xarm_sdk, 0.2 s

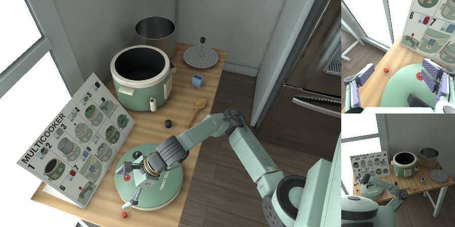R 707 193 116, 47 49 -73, 69 -72 -4, 109. Base. Camera 418 370 911, 32 -53 -79, -86 -51 0
arm.set_servo_cartesian([707.2, 192.7, 115.8, -176.5, -42.9, 41.2])
arm.set_gripper_position(774)
base.move(0.0, 0.0, 0.0)

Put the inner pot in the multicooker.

arm.set_servo_cartesian([678.4, 182.5, 125.8, -177.6, -38.2, 36.5])
arm.set_gripper_position(491)
